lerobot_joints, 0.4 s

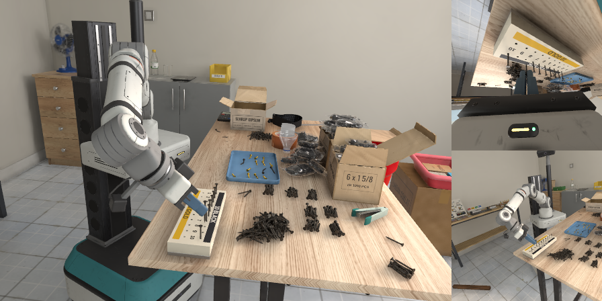R joints 46 58 52 39 88 -119, 622 -386 78, 29 61 -74, -90 43 0, 2. Torso joints 339. Base. Camera 969 -876 412, -48 81 -33, 85 52 4
{"j1.pos": 46.3, "j2.pos": 58.4, "j3.pos": 51.9, "j4.pos": 38.7, "j5.pos": 88.1, "j6.pos": -118.6, "grip.pos": 2, "t1.pos": 339.3, "forward.pos": 0.0, "left.pos": 0.0, "turn_left.pos": 0.0}

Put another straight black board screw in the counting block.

{"j1.pos": 46.3, "j2.pos": 58.8, "j3.pos": 52.2, "j4.pos": 38.7, "j5.pos": 87.6, "j6.pos": -119.0, "grip.pos": 0, "t1.pos": 339.3, "forward.pos": -0.2, "left.pos": 0.0, "turn_left.pos": 0.0}
